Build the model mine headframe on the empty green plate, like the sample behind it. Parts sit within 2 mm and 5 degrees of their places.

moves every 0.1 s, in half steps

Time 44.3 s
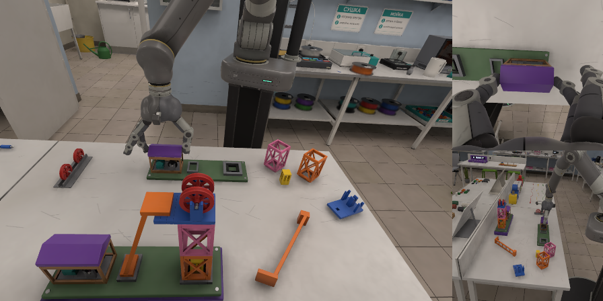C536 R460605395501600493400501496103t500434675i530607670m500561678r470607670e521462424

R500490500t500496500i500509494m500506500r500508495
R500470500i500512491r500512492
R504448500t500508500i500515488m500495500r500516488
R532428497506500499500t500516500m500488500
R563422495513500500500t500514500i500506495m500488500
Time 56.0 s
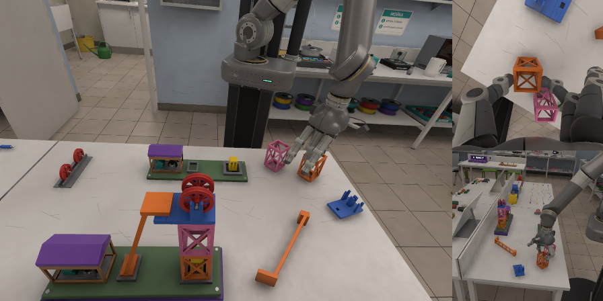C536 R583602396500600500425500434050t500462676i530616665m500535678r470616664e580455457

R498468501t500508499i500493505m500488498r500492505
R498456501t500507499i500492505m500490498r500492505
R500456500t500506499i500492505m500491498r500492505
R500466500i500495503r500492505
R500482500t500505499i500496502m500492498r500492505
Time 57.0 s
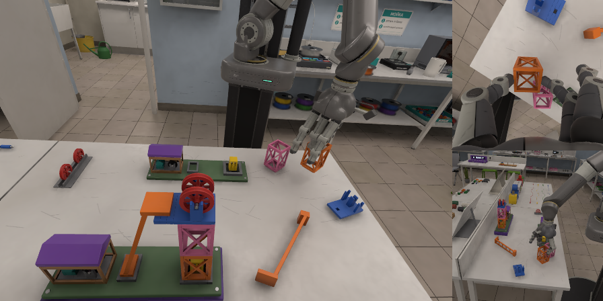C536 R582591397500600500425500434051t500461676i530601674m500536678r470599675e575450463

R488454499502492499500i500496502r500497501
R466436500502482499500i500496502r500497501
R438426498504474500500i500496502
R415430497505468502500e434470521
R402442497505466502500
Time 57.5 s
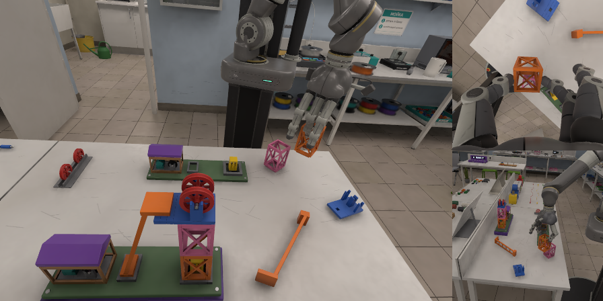C536 R570574396500600502439502421051t500461676i530596676m500536678r470595676e560441469

R395456498506462503500
R387468495506458503500
R385486495507458505500
R385502496507458505500
R390522496505458506500
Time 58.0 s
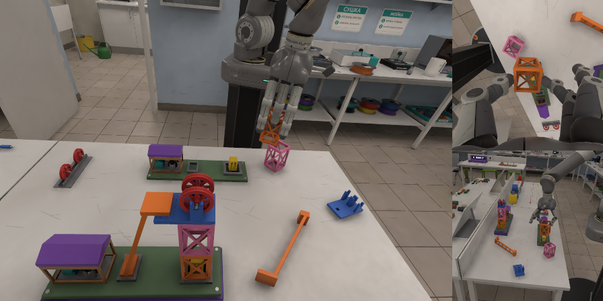C536 R542567395496600506470505405051t500461676i530595676m500536678r470595676e547438468

R393538497505462504500
R412556496503466505500e514520445
R436568497503472505500
R466562500502482504500
R489548501499492503500
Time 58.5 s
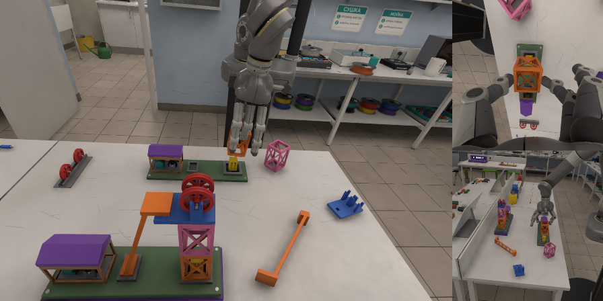C536 R518583394491599508503509400051t500461676i530595676m500536678r470595676e549444454

R498524501
hold
hold
R500500500
R500504500
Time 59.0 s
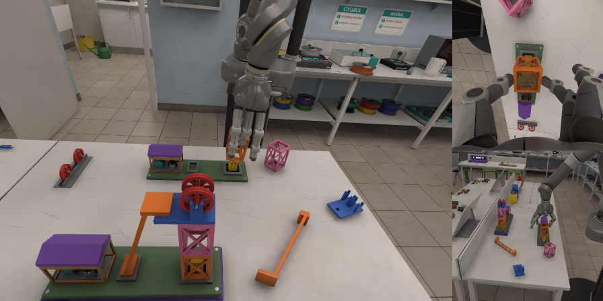C536 R518586394490599507504508400051t500461676i530595676m500536678r470595676e550445452

R500516500
R500530500
R501540502
R499542503
R497534504
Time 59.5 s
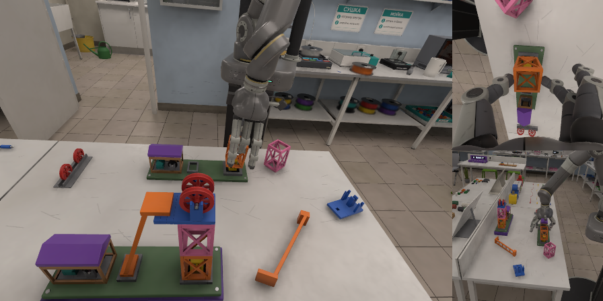C536 R518594395489599508504508400051t500461676i530595676m500536678r470595676e552449445

R498520501498500501500
R500510500
R504502498500500500500
R504500498
R504500498
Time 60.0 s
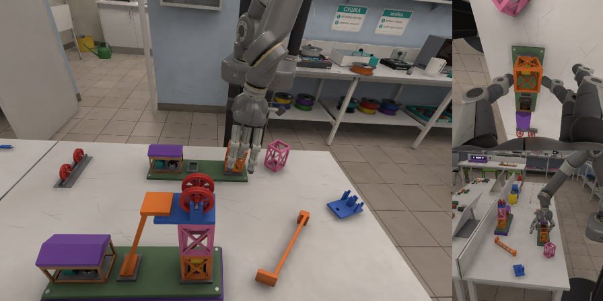C536 R518597394489599507504508400051t500461676i530595676m500536678r470595676e552450443

R497502504495500494500
R488504508489500488500
R484504513488500486500
R488506511490500489500
R492506506493500495500
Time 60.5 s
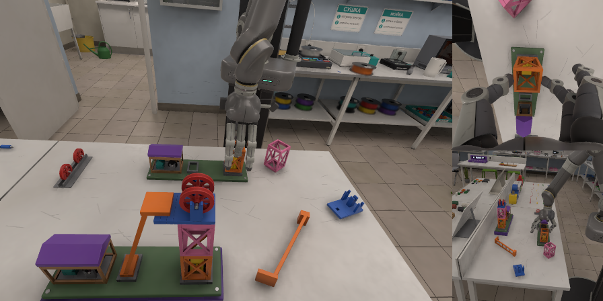C536 R516598396497600500504501400051t500461676i530595676m500536678r470595676e543447445

R496506505
R498504501
hold
hold
hold
Rt500503499m500495499
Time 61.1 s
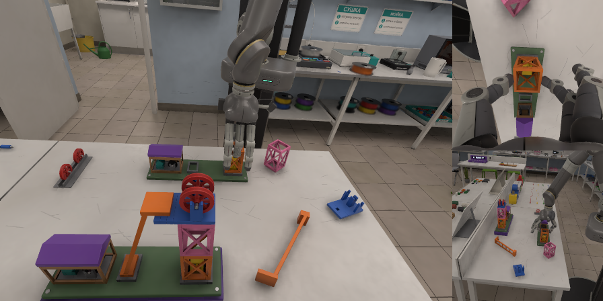C536 R515600397498600498504498400051t500461676i530595676m500536678r470595676e542447444

R500498500t500499500m500499500
Rt500498500m500502500
Rt500497500m500503500
R500498500t500497500m500504500
R500492500t500495500i500508496m500505500r500508496
R501474502i500517491r500517491
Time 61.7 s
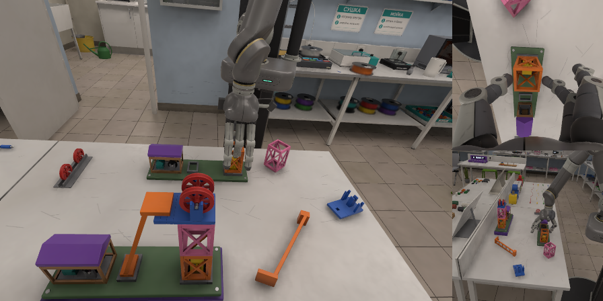C536 R516599397498600498504498400060t500457676i530597676m500541678r470596675e542447445

R505456502502494499500t500496500i500517490m500504500r500517490
R527446509502476499500t500497500i500515490m500503500r500516489
R553446515502460499500i500511491r500514490
R579460522502458499500i500511491
R597478526502462499500r500506495
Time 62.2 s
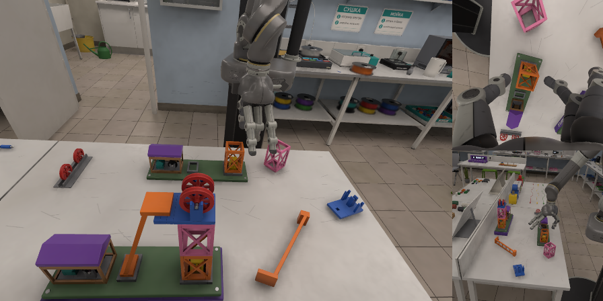C536 R527586400500600499529499404068t500453676i530620661m500544678r470622659e541440461

R606496526502464499500i500505496r500502498
R604510527502464499500r500502498e528500515
R591530523502460499500r500504496
R573546519502458499500
R541548510502470499500
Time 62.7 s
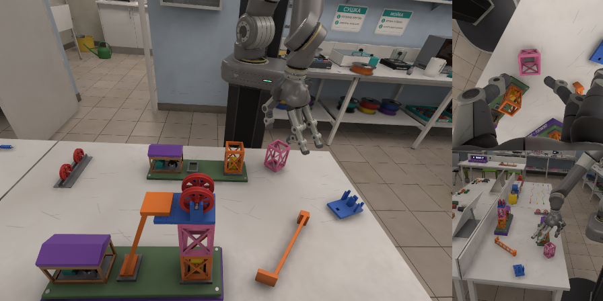C536 R553591406499600500563500422068t500453676i530625657m500545678r470622660e549440462

R513540504501484497500r500503497
R501524502
hold
hold
Rr500503497
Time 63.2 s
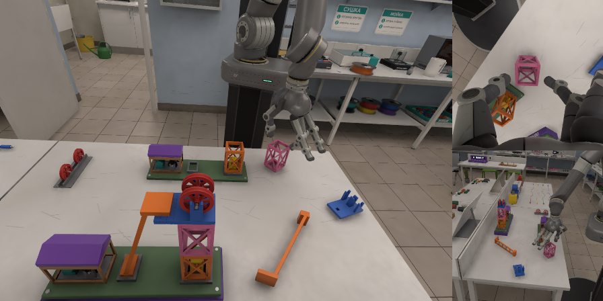C536 R555596407500600500568500427068t500453676i530625657m500545678r470621660e551443458

hold
R499510498
R500518500t500504500m500496500r500504496
R500524500t500505500m500495500
R498524501t500505500m500495500
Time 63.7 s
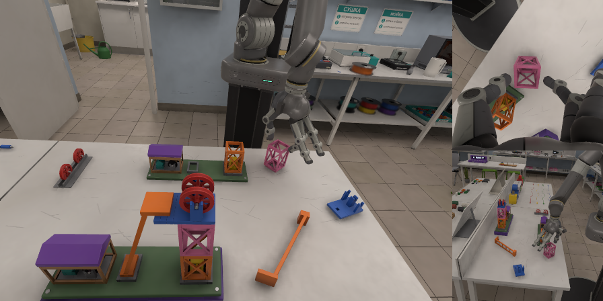C536 R555600407500600500568500427063t500455676i530625657m500542678r470620661e552444454

R497518499t500505500m500495500
R500510500t500505500m500495500
R500506500498498501500t500503499m500495499
R500502500t500511498i500496504m500484496r500502498
R500500500500500500500t500516496i500493506m500476493r500498502
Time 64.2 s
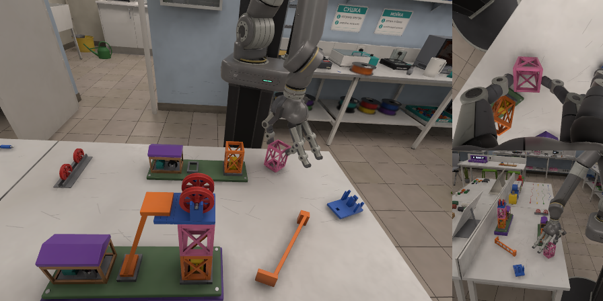C536 R555603407500600500568500427052t500461675i530624658m500536677r470619662e553446452

R500498500t500515497i500493506m500479495r500494504
R500492500i500492506r500493505
R500482500t500512498i500492506m500482496r500493505
R500468500t500511498i500492506m500484497r500492505
R500456500t500509498i500492505m500486497r500492505
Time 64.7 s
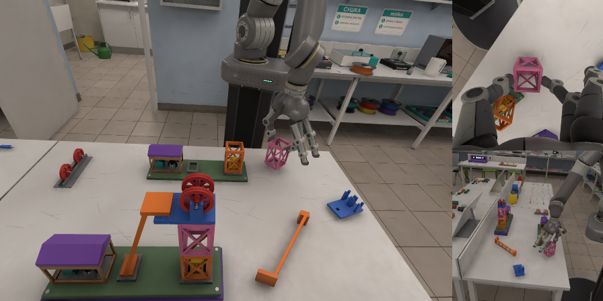C536 R555599407500600500568500427050t500462675i530612667m500536678r470609669e552444455

R498458501t500508498i500492505m500487497
R500466500t500507499m500488498r500494503
R500480500i500494503m500489498
Rt500506499i500495503r500496502
Ri500495502m500490498r500496502
